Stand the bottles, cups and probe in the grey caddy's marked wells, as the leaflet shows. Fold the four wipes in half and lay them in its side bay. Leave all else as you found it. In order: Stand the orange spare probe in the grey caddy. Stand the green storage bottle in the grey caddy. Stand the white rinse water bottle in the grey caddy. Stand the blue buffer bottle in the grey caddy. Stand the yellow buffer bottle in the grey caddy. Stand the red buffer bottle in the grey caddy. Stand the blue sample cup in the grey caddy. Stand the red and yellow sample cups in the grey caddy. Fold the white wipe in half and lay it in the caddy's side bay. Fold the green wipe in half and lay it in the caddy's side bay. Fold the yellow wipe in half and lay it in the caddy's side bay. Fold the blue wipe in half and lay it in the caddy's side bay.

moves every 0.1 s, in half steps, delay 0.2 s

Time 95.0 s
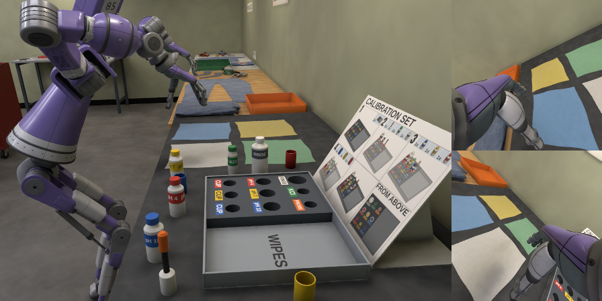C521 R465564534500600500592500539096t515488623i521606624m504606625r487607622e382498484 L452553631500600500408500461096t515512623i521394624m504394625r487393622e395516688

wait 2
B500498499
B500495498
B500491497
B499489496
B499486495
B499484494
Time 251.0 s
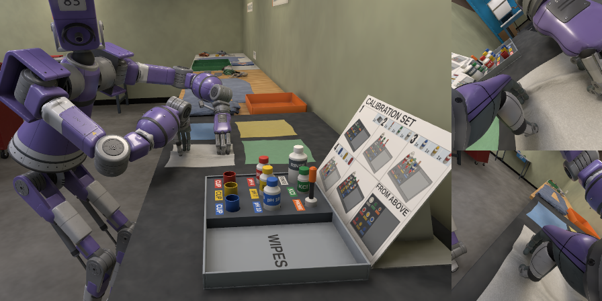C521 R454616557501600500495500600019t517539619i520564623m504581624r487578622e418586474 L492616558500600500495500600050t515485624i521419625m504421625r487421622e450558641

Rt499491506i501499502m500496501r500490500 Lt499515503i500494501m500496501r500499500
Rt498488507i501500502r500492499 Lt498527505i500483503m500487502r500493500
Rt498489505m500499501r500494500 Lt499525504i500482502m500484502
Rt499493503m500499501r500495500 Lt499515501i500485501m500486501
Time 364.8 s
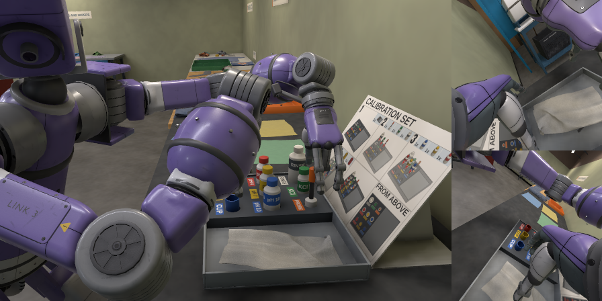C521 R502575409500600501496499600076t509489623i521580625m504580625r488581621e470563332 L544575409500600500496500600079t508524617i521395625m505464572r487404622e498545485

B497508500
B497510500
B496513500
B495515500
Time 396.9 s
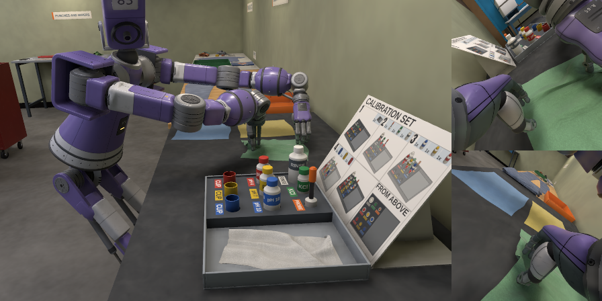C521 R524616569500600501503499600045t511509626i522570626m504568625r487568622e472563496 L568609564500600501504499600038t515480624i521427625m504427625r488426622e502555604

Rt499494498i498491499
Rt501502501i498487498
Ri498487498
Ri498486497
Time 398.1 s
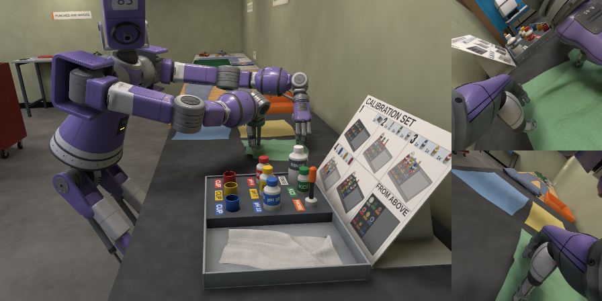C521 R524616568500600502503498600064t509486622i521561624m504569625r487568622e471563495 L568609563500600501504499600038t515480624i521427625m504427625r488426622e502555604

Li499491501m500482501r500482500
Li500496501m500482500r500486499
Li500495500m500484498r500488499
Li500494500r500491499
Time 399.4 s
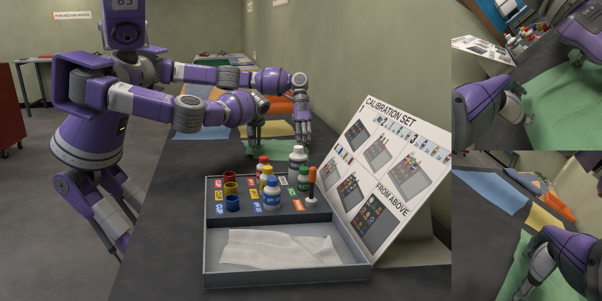C521 R524616568500600502503498600065t509486622i521563624m504570625r487568622e471563495 L568609563500600501504499600056t517467624i521398625m504394625r488393622e502555604

L499518506
L499522506501504502500i500499500
L499522506i500499500
L500516503
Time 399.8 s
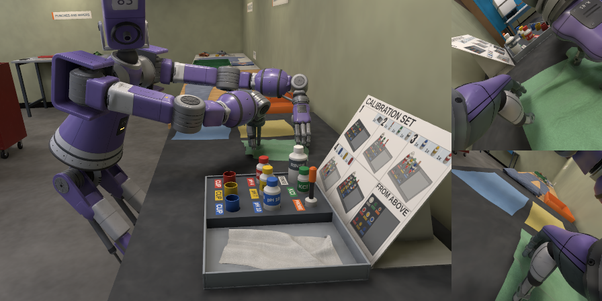C521 R524616568500600502503498600065t509486622i521563624m504570625r487568622e471563495 L568610564500600501505499600058t517467624i521395624m504394625r488393622e502556604

L500512503
L501512502
L502512499
L502510499
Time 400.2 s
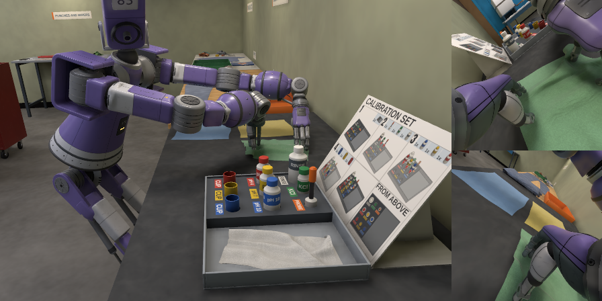C521 R524616568500600502503498600065t509486622i521563624m504570625r487568622e471563495 L568614565500600501506499600058t517467624i521394624m504394625r488393622e502557602

L503508500
L503508500
L502506499
hold
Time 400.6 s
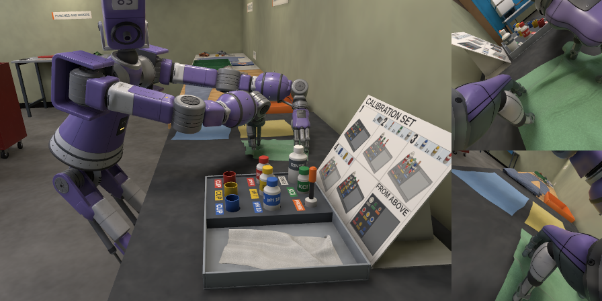C521 R524616568500600502503498600065t509486622i521563624m504570625r487568622e471563495 L568616565500600501506499600058t517467624i521394624m504394625r488393622e502557600

L500506500
hold
hold
Li500501500m500501500r500501500
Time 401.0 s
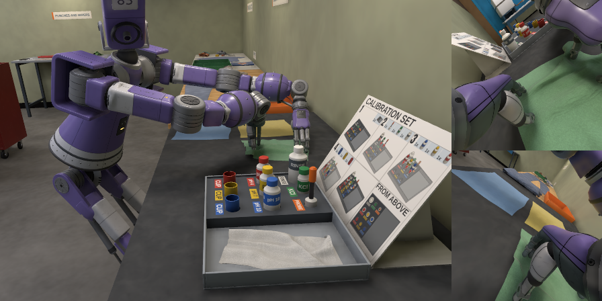C521 R524616568500600502503498600065t509486622i521563624m504570625r487568622e471563495 L568616565500600501506499600058t517467624i521394624m504394625r488393622e502558600

Lt501497499m500516501r499510501
Lt502496498i500509502m500518501r499517503
Li500512503m500518501r500516502
Lt500501500i500512502m500517500r500513500
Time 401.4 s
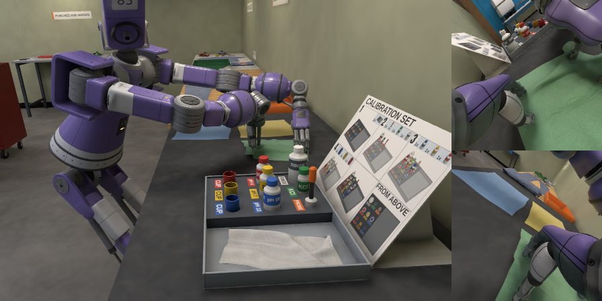C521 R524616568500600502503498600065t509486622i521563624m504570625r487568622e471563495 L568616565500600501506500600054t517466624i521395624m504398625r487399622e502558600

Lt499503502i500508501m500515500
Lt498504502i500506500r500506498
Li500506500r500505498
Li500506500
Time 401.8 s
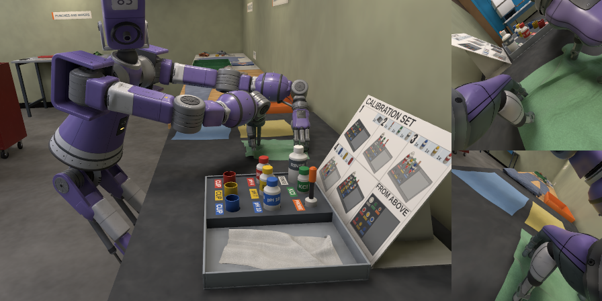C521 R524616568500600502503498600066t509486622i521563625m504570625r487568622e471563495 L567616564500600500506500600040t517466624i521409627m504413626r487415623e502558600

Li500506499r500501500
Li500506499
Li500506499
hold
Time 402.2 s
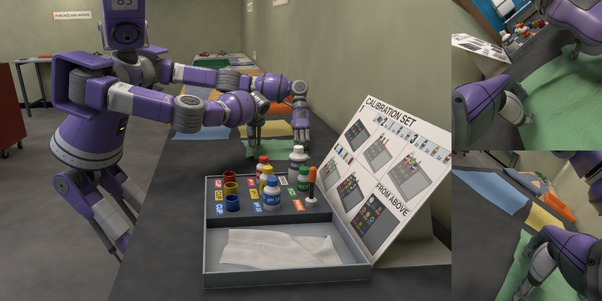C521 R524616568500600502503498600065t509486622i521563625m504570625r487568622e471563495 L567616564500600500506500600037t516468624i521415626m504416626r487419622e502558600

Li500502500
hold
Lt499500500i500503500m500501500r500503500
L503508500t499498500i500505500r500505500
L502508496i500505500m500501500r500505500
L501506492t499497500i500505500m500501500r500505500
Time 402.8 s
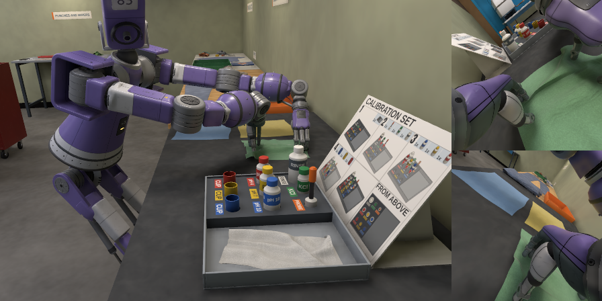C521 R524616568500600502503498600065t509486622i521563625m504570625r487568622e471563495 L567616564500600500506500600035t516468624i521419626m504415626r487419622e502558600

L502508489i500506500m500499500r500506500
L501508487t500495499i500506500r500506500
L500508490t500499499i500506500r500506500
L501508492i500506500r500506500
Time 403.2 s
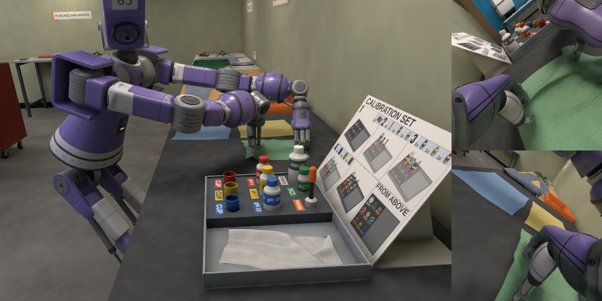C521 R524616568500600501503498600065t509486622i521563624m504569625r487568622e471563495 L568616563500600501506499600033t515469625i521424626m504417625r487426622e502557598

L501508494i500506500r500506500
L501508494t500502500i500506500r500506500
L502508496i500506500r500506500
L502508496i500506500r500506500
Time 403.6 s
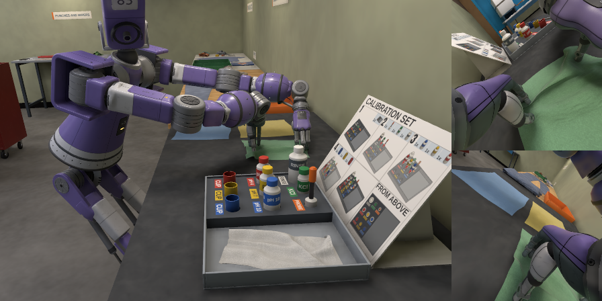C521 R524616568500600502503498600065t509486622i521563625m504570625r487568622e471563495 L567616561500600501506499600028t515468624i521433626m504416625r487435622e502557597

L500508497t500501500i500506500r500506500
L502508499i500507500r500506500
L500508500i500507499r500506500
Lt501493498i500506498m500503500r500491500
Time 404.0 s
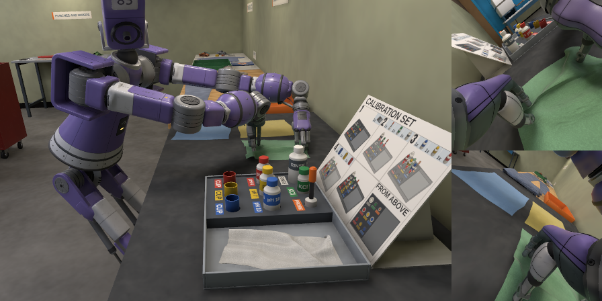C521 R524616568500600502503498600065t509486622i521563625m504570625r487568622e471563495 L567616560500600501506499600027t515469624i521438626m504416625r487442622e502557596

Lt502477492i499514494m500508499
L502508503t504464483i499521490m500513498
Lt504467481i499519490m500514497
Lt504475485m500511498r500501500
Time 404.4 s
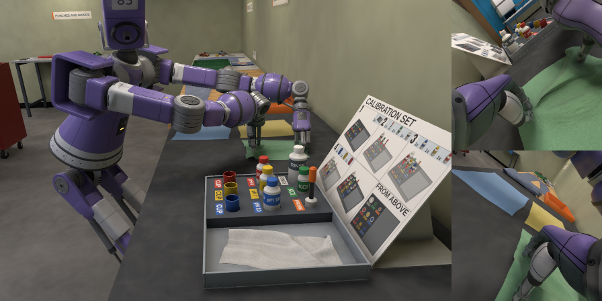C521 R524616568500600502503498600065t509486622i521563625m504570625r487568622e471563495 L567616559500600501506499600016t516462622i521446624m504416625r487438622e502558597

Li495516492m500509498r500502500
Lt507478487i498518492
Lt508477486i499519491m501509498r500502500
Lt508476485m501509498r500503500
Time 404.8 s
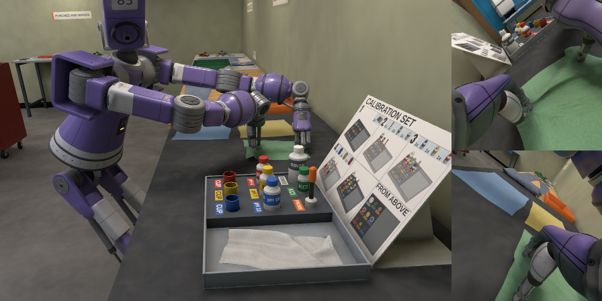C521 R524616568500600502503498600065t509486622i521563625m504570625r487568622e471563495 L567616559500600501506499600000t512450618i521450622m504425624r487436622e502557596

Lt508475485i498517491m501510498
Li499516492r500503500
Lt509474485i499517492
Lt509473484i499517491m500508498r500503500
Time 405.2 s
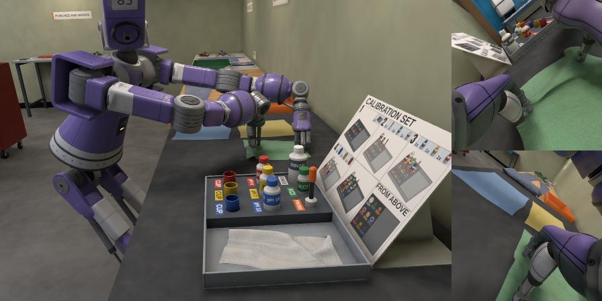C521 R524616568500600502503498600065t509486622i521563625m504570625r487568622e471563495 L567616559500600501506499600000t511450619i520454622m504428624r487438622e502557596

Li499518491m500509498r501504500
Lt510472482
Lt510472482r501508497
Lt509476485i499515491m500508498r501507497
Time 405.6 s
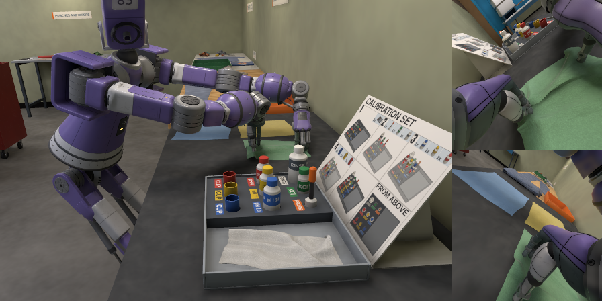C521 R524616568500600502503498600065t509486622i521563625m504569625r487568622e471563495 L567616559500600501506499600000t510450620i520457622m504430624r487439622e502557596

Lr500506498
Lt509478486
hold
Lr500502500
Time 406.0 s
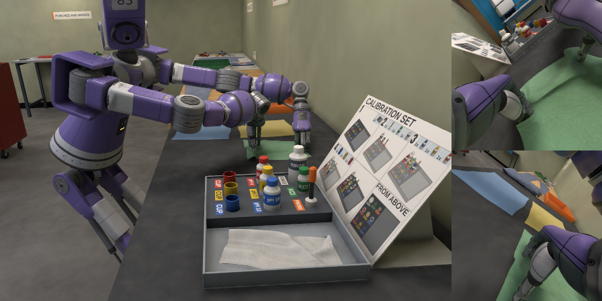C521 R524616568500600502503498600065t509486622i521563625m504569625r487568622e471563495 L567616559500600501506499600000t510444618i520459622m504431624r488447620e502557596

R502510496t503510503i500521501m500513501r500515500 Li499514492r500501500
R502504496t506515502i500537499m500528499r500523500 L500500503t507493497i500500501m500499500r499490503
R502498499t505508502i500546497m500535499r500522501 L500494503t502532510i502466508m500480504r499471506
R501490504t503496499i499546491m500539495r500520499 L502488503t503560507i503447504m500468502r500456503
R500480503t502489498i500517496m500532493r500516499 L501482502t502557505i503445500m500470501r501459499
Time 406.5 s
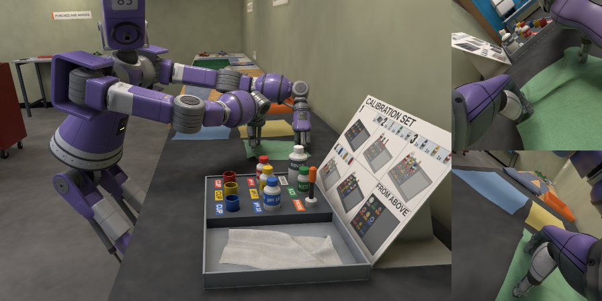C521 R524616567500600501503499600074t513497624i521586626m504587625r487585622e471563495 L567616559500600501506499600000t511446618i520454624m504430624r487443622e502558597

R500474500i500499501m500522494 L499480498t503544496i499459494m500477498
R500476500t500496500i501490505m500499502r500507500 L499480498t502519496i497473492m500490499r500487497
R502476499m500486506r500504500 L500480500i498491497m500496499
R501478494i500496502m500484506 L500480500i499500500
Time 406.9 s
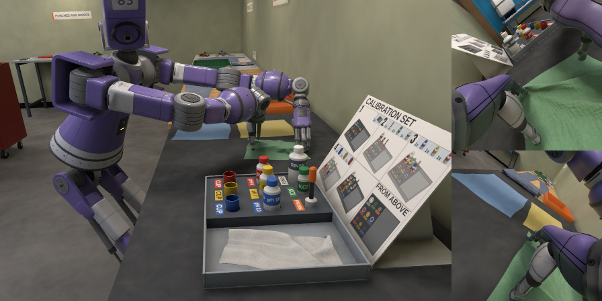C521 R524612568500600500503500600096t516487622i521612622m504624619r487604621e472561495 L567612560500600501506499600096t514508624i522397625m504394626r488397623e502557599

R502484489m500490503e502484489 L499482498i501504502m500501500
R502490489503502500500e501484484 L496484495e501488514
R502494486 L494488495
R502496486503502500500 L494492495502500499500
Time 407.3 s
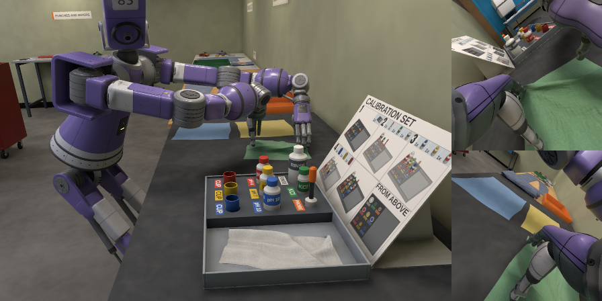C521 R524608566500600501503499600096t515488623i521606624m504607625r487607622e472559493 L567609559500600501506499600096t515512623i521394624m504393625r487393622e502555601

R502498486 L494496495503500500500
R502498486503502500500 L494496495503500500500
R501498484 L494496495503500500500
R499498486 L494496495
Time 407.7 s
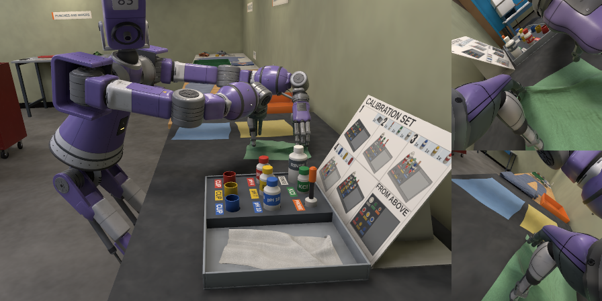C521 R525607564500600502505498600096t515488623i521606624m504607626r487607622e472558490 L566607558500600503506497600096t515512623i521395624m504393625r487393622e502554605

R502498486502502499500 L492496493503500500500
R502498486 L492496493503500500500
R501498484503502500500 L492498493504502499500
R502498486 L494498495
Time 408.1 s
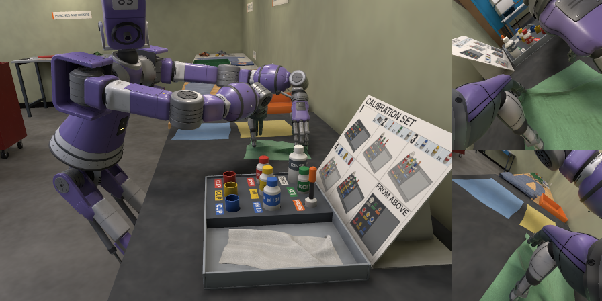C521 R525607561500600504506496600096t515488623i521606624m504607626r487607622e471558487 L565606557500600505506495600096t515512623i521395624m504393625r487393622e502554606

R502498486 L494498495
R501498492 L496498495
R501498494502502499500 L498500497
L498500497502500499500
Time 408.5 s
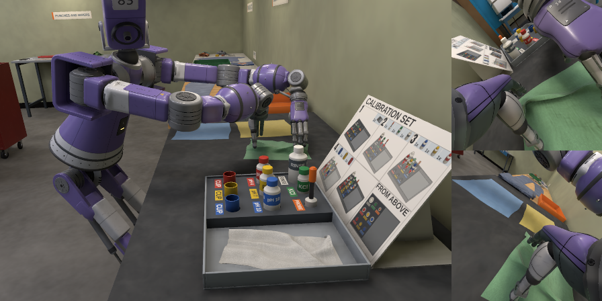C521 R525606558500600505507495600096t515488623i521606624m504607626r487607622e471559485 L563606556500600506507494600096t515512623i521395624m504393625r487393622e502554607

R500500497
hold
hold
hold
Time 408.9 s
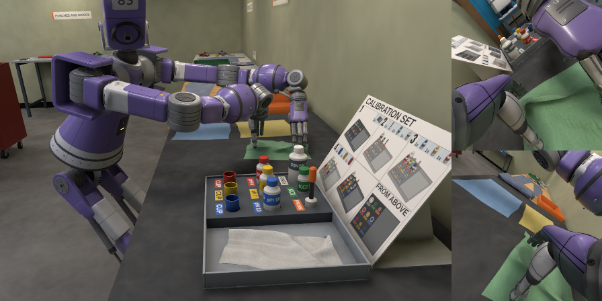C521 R526606558501600506508494600096t515488623i521606624m504607626r487607622e470559484 L563606556501600507507493600096t515512623i521395624m504393625r487393622e502554608

hold
hold
L498498501
hold
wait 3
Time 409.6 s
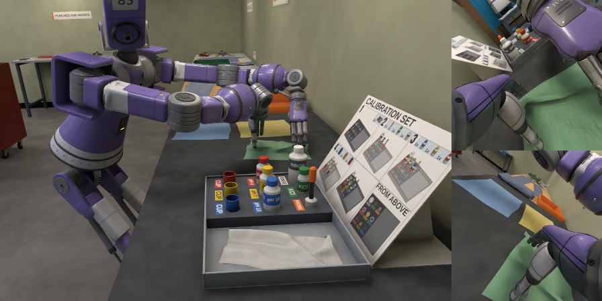C521 R526606557501600506508494600096t515488623i521606624m504607626r487607622e470559484 L563605556501600507507493600096t515512623i521395624m504393625r487393622e502554608

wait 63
R497504500503498500500 L506502501496494501500
R493506500 L511504504490490500500
R491510502506500501500 L520506510483484500500
R490510503506500501500 L524508512479480498500
R491512502506500501500 L527508513476476498500
R491510502506498498500 L527510513474476499500
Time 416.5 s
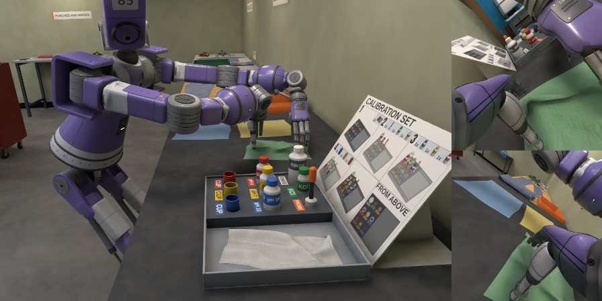C521 R524607558500600508507492599096t515488623i521606624m504607626r487607622e470560483 L565606556500600501500499600096t515512623i521394624m504393625r487393622e502555610

R492512503 L524510512474478499500
R494514502503500500500 L520510510479480498500
R497514502 L513512508486486498500
R498514501 L508516504
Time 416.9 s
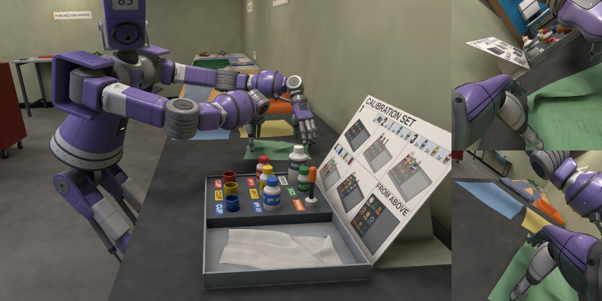C521 R523609558501599512506488599096t515488623i521606624m504607626r487607622e468563481 L570608558502599484484517597096t515512623i521394624m504393625r487393622e500560614

R500514500 L504518502
R499514498 L502518499
R499512498 L500516500
R500508500 L500512500
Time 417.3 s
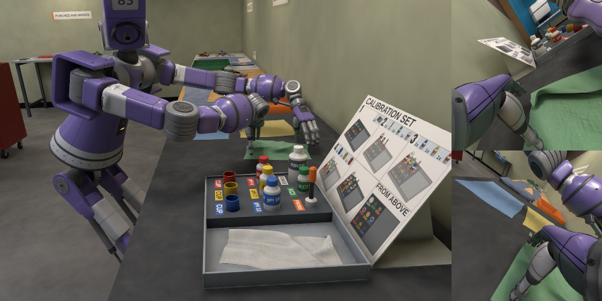C521 R522612559500599512506488599096t515488623i521606624m504607626r487607622e468565481 L572610559504597478478523595096t515512623i521394624m504393625r487393622e499563615

R500506500 L500508503
R500506500 L498506507
R500506497 L497504512
R499504496 L497504517
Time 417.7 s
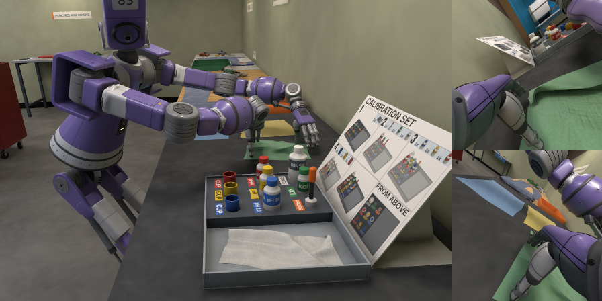C521 R522614558500599512506488599096t515488623i521606624m504607626r487607622e467566481 L572613559504597478478523595096t515512623i521394624m504393625r487393622e499564615

R498502494 L497504520t501501500
R498502494 L495504521t501503499
R500502493 L494504522
R500502493 L495504521t500505498
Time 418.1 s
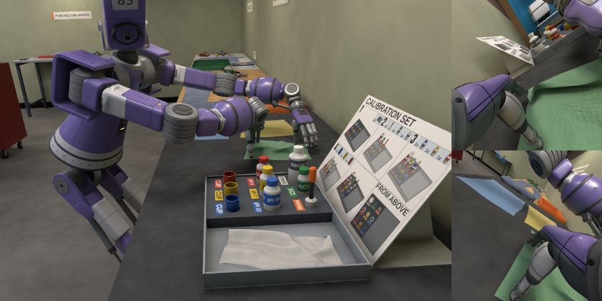C521 R522615558500599512506488599096t515488623i521606624m504607626r487607622e467566481 L572613562505597478479523595096t515509624i521394624m504393625r487393622e498564617

R500502493 L495502521t500505498
R500502493 L495502521
R498502491 L495502521500500500500t500504499
R498502491 L497502520t500503499
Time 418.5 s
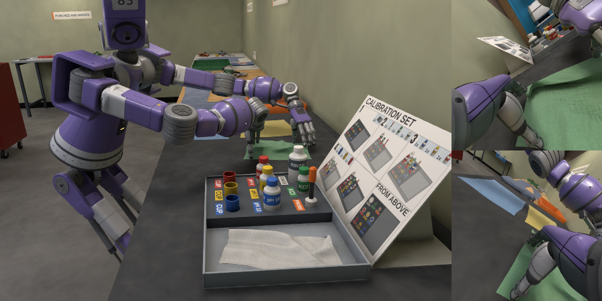C521 R522615556500599512506488599096t515489623i521606624m504607626r487607622e467566480 L571613566505597478479522595096t515511623i521394624m504393625r487393622e497565620

R498502491t501499500e498496491 L497500517t500499501
R498502494e498496494 L496500518t501498501
R498502494e498498494 L496500518
R500502493 L497500520t500499500
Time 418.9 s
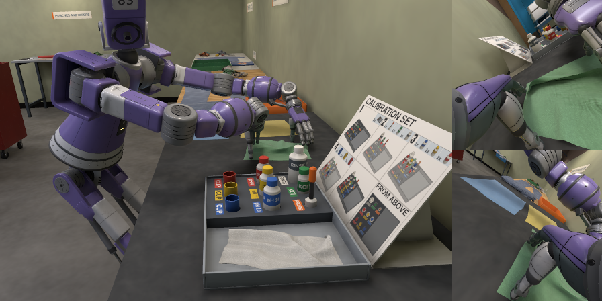C521 R521615555500599512506488599096t515490624i521606624m504607626r487607622e466566479 L570614570505597478479522595096t515514622i521394624m504393625r487393622e496565624

R498502491 L496502518
R498502491t502496499 L496500518
R500502493 L496500518
R500502493t502496498 L497500520
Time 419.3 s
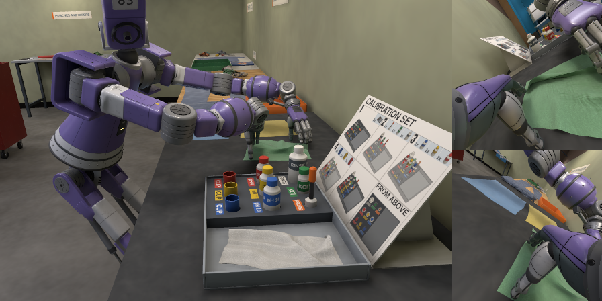C521 R521615554500599512506488599096t515492624i521606624m504607626r487607622e466566478 L569613574505597478479522595096t516511623i521394624m504393625r487393622e495565626

R500502493t502496498 L497500517t500501500
R500502493 L497500512
Rt501496499 L498500507
Rt502497499
